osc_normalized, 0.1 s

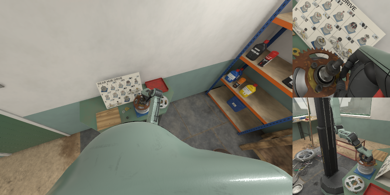R 601 -135 146, 1 0 -100, 94 34 0, 0, tips 22 41 128, 25 68 130, 8 53 83, -13 48 73. Base. Head -14 58. Camera 98 -18 992, 52 -13 -85, -24 -97 0

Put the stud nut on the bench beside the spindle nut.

[0.000, -0.002, 0.007, 0.000, 0.000, 0.000, 1.00, 0.002, 0.006, -0.001, 0.000, 0.000, 0.000, 0.000, 0.000, 0.000, 0.000, 0.000, 0.000, 0.000, 0.000, 0.000, 0.000, 0.000]
